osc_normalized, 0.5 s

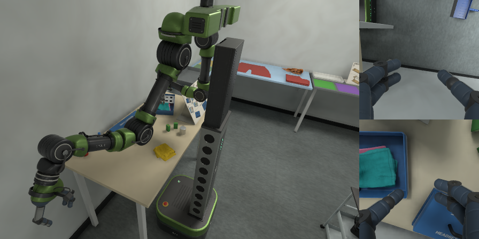R 439 -311 174, 0 -1 -100, -50 86 -1, 45, tips 0 -32 145, 12 31 147, -12 31 147. L 182 845 371, 0 0 -100, -8 100 0, 55, tips 0 37 146, 12 -36 147, -12 -35 147. Base. Camera -309 1025 1014, 33 -76 -56, -90 -43 6

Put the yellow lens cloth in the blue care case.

[-0.286, 0.551, -0.003, -0.002, -0.002, 0.246, 0.28, 0.000, 0.000, 0.000, 0.000, 0.000, 0.000, 0.000, 0.000, 0.000, 0.000, 0.000, 0.000, 0.000, 0.000, 0.000, 0.12, 0.000, 0.000, 0.000, 0.000, 0.000, 0.000, 0.000, 0.000, 0.000, 0.000, 0.000, 0.000]
